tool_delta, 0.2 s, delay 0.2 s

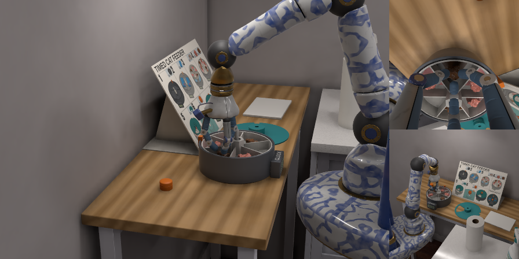R 64 555 1328, 0 100 1, -27 -1 96, 19, tips 0 -18 146, 15 9 146, -15 9 146. Base. Camera 641, -1 36 93, 100 2 0

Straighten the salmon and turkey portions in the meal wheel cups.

R501499490500500500518t500491500i508504500m492505500
